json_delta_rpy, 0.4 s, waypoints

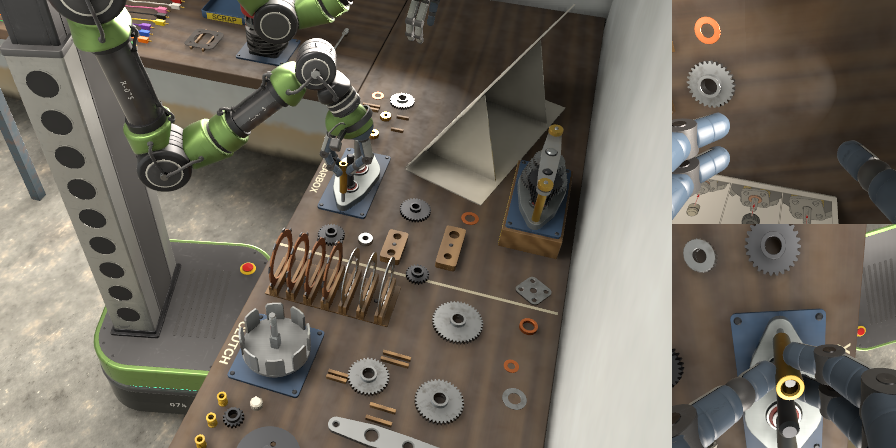R 466 -151 937, -8 0 -100, -98 19 8, 4, tips 0 -12 145, 12 8 146, -12 10 146. L 619 316 978, 0 0 -100, 42 91 0, 67, tips 0 43 145, 12 -42 147, -12 -42 147. Base. Camera 548 -1189 1863, -7 69 -72, 100 9 -1

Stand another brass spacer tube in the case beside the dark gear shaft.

{"right": {"position": {"x": 0.1, "y": 0.2, "z": -28.5}, "rotation": {"roll": 0.0, "pitch": -0.1, "yaw": 0.0}, "grip": 0.00, "thumb": {"thumb_x": 0.0, "thumb_y": 8.9, "thumb_z": -3.4}, "index": {"index_x": 0.0, "index_y": -6.1, "index_z": -2.3}, "middle": {"middle_x": 0.0, "middle_y": -8.4, "middle_z": -3.4}}, "left": {"position": {"x": 0.0, "y": 0.1, "z": 0.0}, "thumb": {"thumb_x": 0.0, "thumb_y": 0.6, "thumb_z": 0.0}, "index": {"index_x": 0.0, "index_y": 0.1, "index_z": 0.0}, "middle": {"middle_x": 0.0, "middle_y": 0.1, "middle_z": 0.0}}, "base": {"forward": 0.1, "left": 0.0, "turn_left": 0.0}}
